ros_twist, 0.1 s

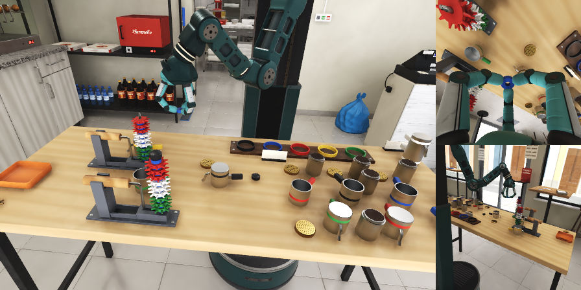R 323 -332 225, 0 0 -100, -14 99 0, 18, tips 0 -19 136, 15 8 136, -14 8 136. Base. Camera 1001 -203 521, -86 -2 -51, -4 100 3

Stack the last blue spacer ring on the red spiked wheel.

twist: {linear: {x: -0.049, y: -0.237, z: 0.026}, angular: {x: 0.00, y: 0.00, z: -0.04}}
gripper: {position: 0.004}
thumb: {thumb_x: 0.000, thumb_y: 0.000, thumb_z: 0.000}
index: {index_x: 0.000, index_y: 0.000, index_z: 0.000}
middle: {middle_x: 0.000, middle_y: 0.000, middle_z: 0.000}
cmd_vel: {linear: {x: 0.000, y: 0.000}, angular: {z: 0.00}}
